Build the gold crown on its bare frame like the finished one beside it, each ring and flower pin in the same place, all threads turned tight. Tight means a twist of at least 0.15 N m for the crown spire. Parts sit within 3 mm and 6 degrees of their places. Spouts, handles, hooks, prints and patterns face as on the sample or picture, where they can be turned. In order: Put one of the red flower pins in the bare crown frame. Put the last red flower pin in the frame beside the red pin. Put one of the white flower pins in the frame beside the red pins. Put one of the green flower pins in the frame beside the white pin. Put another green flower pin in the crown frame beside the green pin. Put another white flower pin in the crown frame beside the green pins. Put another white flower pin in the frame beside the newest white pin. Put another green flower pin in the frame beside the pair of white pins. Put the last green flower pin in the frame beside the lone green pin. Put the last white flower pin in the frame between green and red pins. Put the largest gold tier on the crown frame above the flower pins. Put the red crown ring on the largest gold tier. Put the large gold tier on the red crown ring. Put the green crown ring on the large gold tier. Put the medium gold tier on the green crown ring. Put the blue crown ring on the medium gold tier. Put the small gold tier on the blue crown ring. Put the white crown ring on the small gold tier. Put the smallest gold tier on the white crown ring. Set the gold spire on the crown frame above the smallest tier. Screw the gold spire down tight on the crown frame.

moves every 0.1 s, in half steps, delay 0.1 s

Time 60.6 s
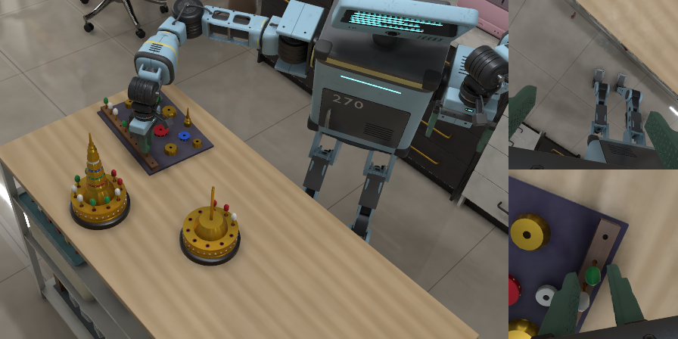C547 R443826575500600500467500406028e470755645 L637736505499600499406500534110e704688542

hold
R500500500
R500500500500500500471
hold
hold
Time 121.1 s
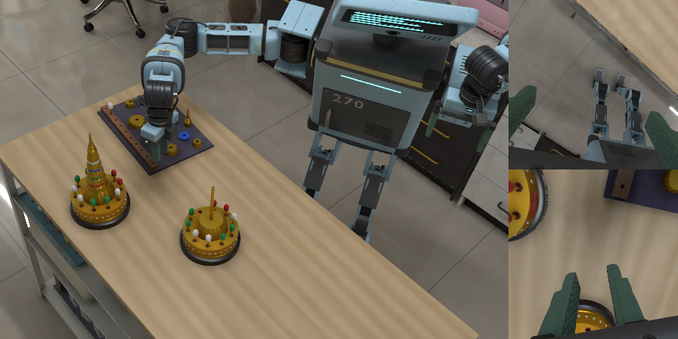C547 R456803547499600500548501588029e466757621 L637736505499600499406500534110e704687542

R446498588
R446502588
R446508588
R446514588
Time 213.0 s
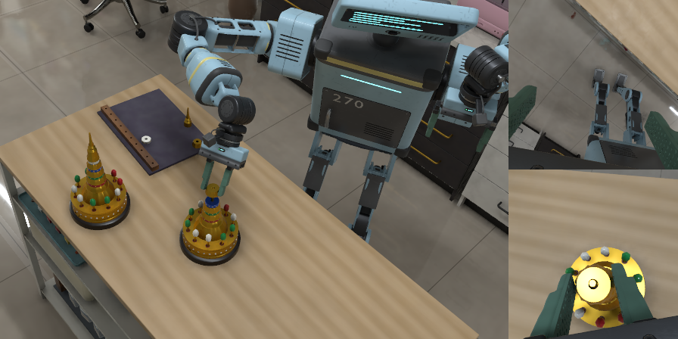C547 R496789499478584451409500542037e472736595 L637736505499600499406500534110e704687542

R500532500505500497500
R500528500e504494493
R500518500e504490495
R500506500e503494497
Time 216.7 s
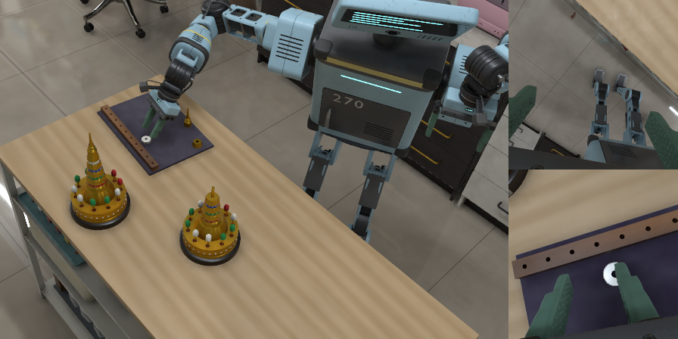C547 R442825592458587473447500585043e492771678 L637736505499600499406500534110e704687542

R483508514
hold
hold
hold
hold
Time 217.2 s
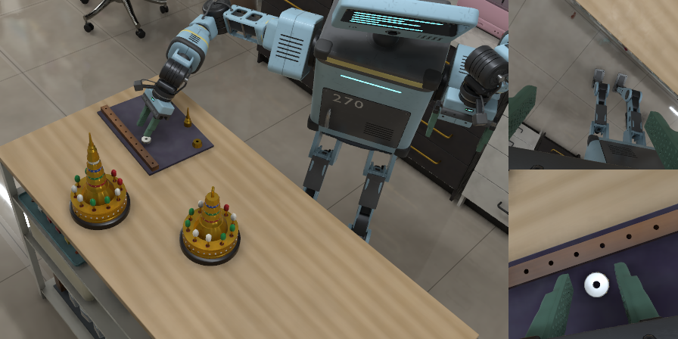C547 R438827594457586475449500586043e493772679 L637736505499600499406500534110e704687542

R501510498
R503524497
R501536498e495498496
R503540500e495498496
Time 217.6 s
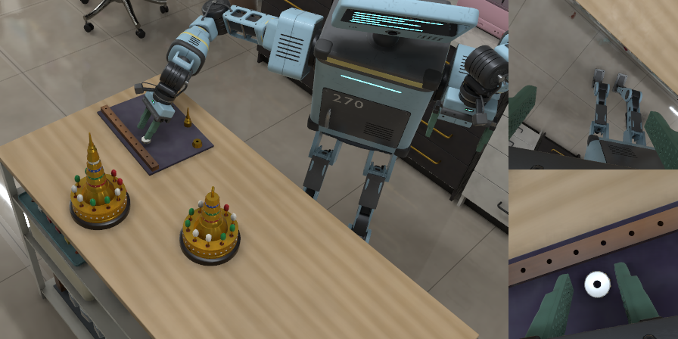C547 R439830594457587475449500586043e493773679 L637736505499600499406500534110e704687542

R503534500
R500522500
R500510500
hold
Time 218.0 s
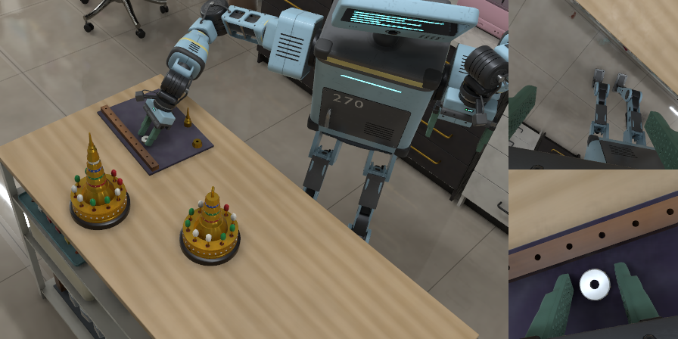C547 R439837594457587475449500586043e492773678 L637736505499600499406500534110e704687542

hold
R500500500500500500460
R500500500500500500460
R500500500498500499462
hold
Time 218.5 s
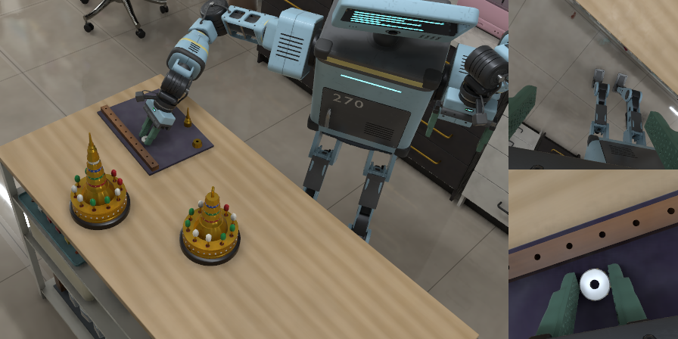C547 R439837594457586475449500586029e492773678 L637736505499600499406500534110e704687542

R500500500500500500500
hold
hold
R500482500
R504462493500498500500
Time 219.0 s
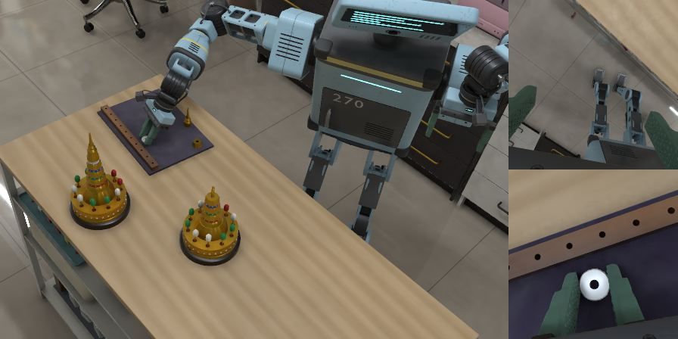C547 R439837594457587474449500586028e492773678 L637736505499600499406500534110e704687542

R519448469500494500500
R535440443499490502500
R547442427499486502500e465482464
R553448419500484500500e457478458
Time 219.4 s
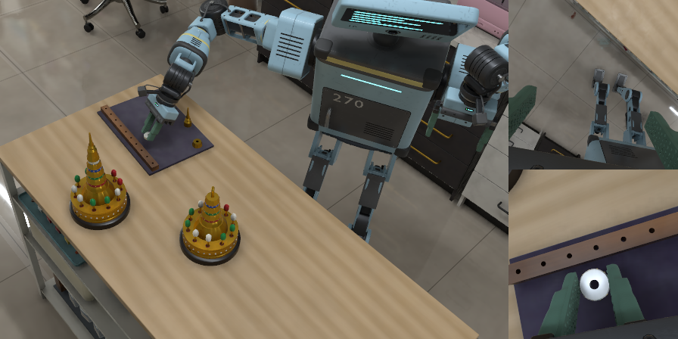C547 R443826588458586472445500584028e490772676 L637736505499600499406500534110e704687542

R552452418500484500500e454474450
R553452417499484502500
R553452417499484502500
R553452417499484502500
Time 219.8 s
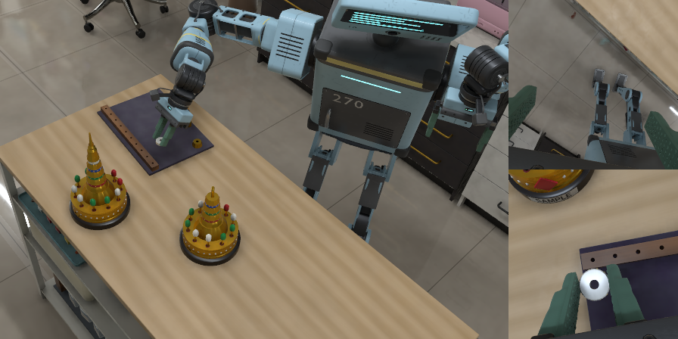C547 R455815570461586467435500576028e480766665 L637736505499600499406500534110e704687542

R555452415499484502500
R555452418499484502500
R555452418497484500500
R553452417497484500500
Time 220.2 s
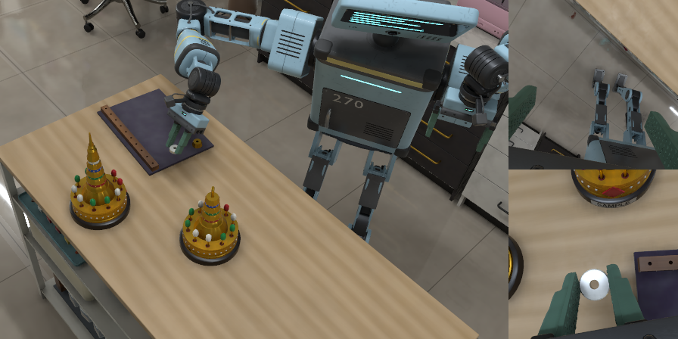C547 R467805551464585462427499568028e471757649 L637736505499600499406500534110e704687542

R553452417499484502500
R553452417500484500500e488446410
R555450418497482500500e498452411
R555452418497482500500e504452416
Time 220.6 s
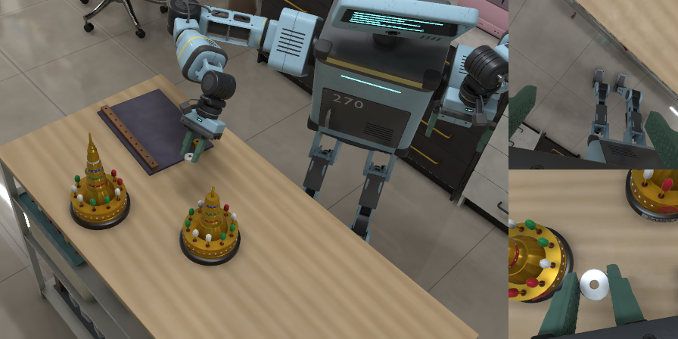C547 R479794533468584457419500559028e467745629 L637736505500600499406500534110e704688542

R553450417497484500500e511450414
R553454417499484502500e516454414
R545458414499486502500e519462419
R535466414497488500500
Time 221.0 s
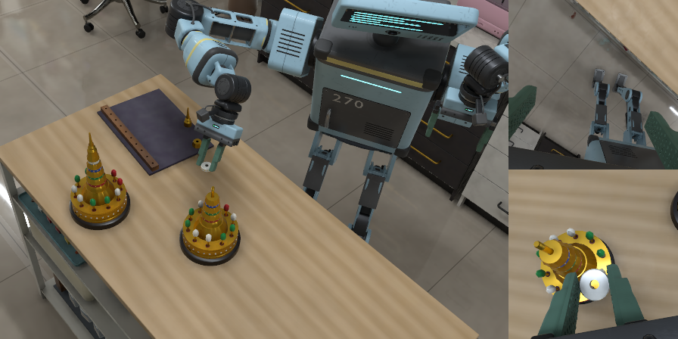C547 R492784515474584452412500548028e469734610 L637736505500600499406500534110e704687542

R513486432497492500500
R495502454
R490506478500498500500
hold
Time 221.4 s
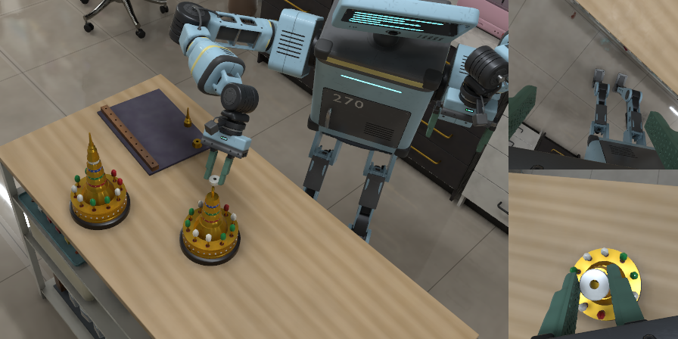C547 R496780500477583450409500542028e474730597 L637736505499600499406500534110e704687542

hold
hold
R500506500
R501512498
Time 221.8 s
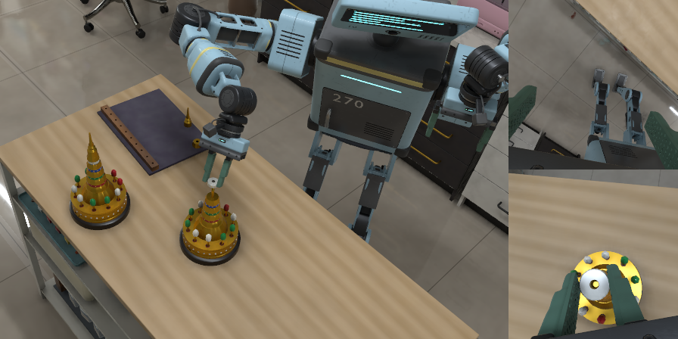C547 R495780499477583450409500542028e474730596 L637736505499600499406500534110e704687542

R501520498
R500520500
R502514501
hold
